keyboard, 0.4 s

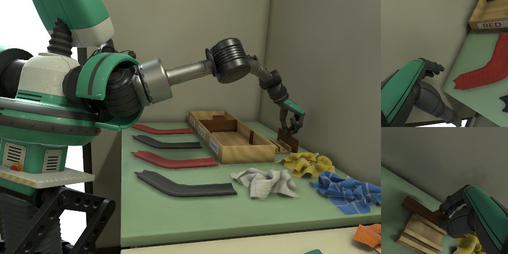R 389 304 1120, 0 100 -1, 99 0 16, 1, tips 15 37 124, 24 53 125, 6 52 125, -10 41 66, -21 39 59. L -259 217 1293, 0 100 0, -43 0 -90, 96, tips 15 12 123, 21 -106 124, 4 -106 125, -13 -107 122, -28 -104 102. Base. Camera 377, 1 26 97, 100 -4 0

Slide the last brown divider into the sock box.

R> x1 thumb 3 17 -13 index -3 -11 -6 middle -1 -10 -7 ring 0 0 -3 little 1 1 -2
